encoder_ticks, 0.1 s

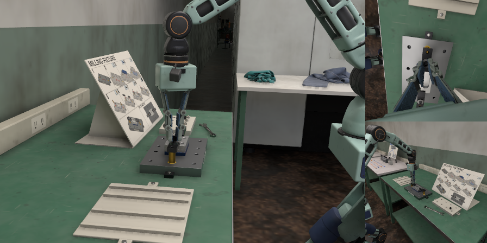R joints 2 32 16 92 -10 57 85, 549 89 96, 0 0 -100, 92 38 0, 12. Torso joints 323. Base. Camera 413 1092 387, 11 -96 -25, -99 -12 3
2066,2410,2226,3096,1936,2701,3011,12,323,0,0,2048

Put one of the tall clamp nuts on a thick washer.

2016,2407,2161,3097,1976,2694,3273,0,322,0,0,2048
